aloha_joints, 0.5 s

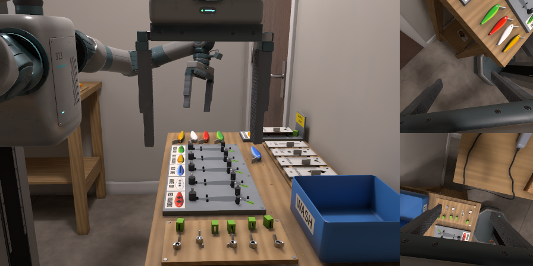R joints 136 75 -113 113 -70 106 -55, 448 -466 217, 0 -1 -100, -100 -7 1, 128. L joints 46 74 -32 108 102 -103 -4, 466 447 55, -10 -30 -95, -59 -75 30, 128. Torso joints 623. Base. Camera 427 -909 350, 4 96 -28, 100 -4 0
[0.802, 1.283, -0.563, 1.890, 1.782, -1.806, -0.073, 1.00, 2.381, 1.301, -1.967, 1.980, -1.226, 1.848, -0.959, 1.00, 0.623, 0.000, 0.000, 0.000]

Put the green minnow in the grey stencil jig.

[1.090, 1.026, -0.825, 1.952, 1.699, -1.857, -0.184, 1.00, 2.381, 1.303, -1.967, 1.982, -1.226, 1.848, -0.959, 1.00, 0.623, 0.000, 0.000, 0.000]
